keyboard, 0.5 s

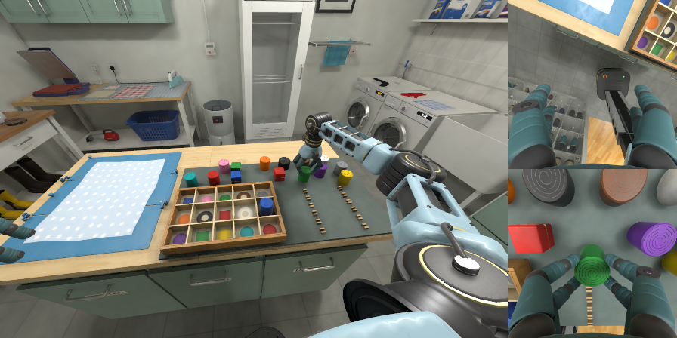R 226 490 551, 0 100 0, 99 0 11, 30, tips 19 -23 130, 19 23 130, -19 23 130, -19 -24 130. L -403 242 83, 0 100 0, 89 0 45, 112, tips 19 66 131, 19 -66 131, -19 -66 131, -19 66 131. Base. Head -26 41. Camera 581, 0 66 75, 100 0 0

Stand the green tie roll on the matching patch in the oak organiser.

R> a57 r71 s17 x15 index 0 0 1 middle 0 1 1 ring 0 0 1
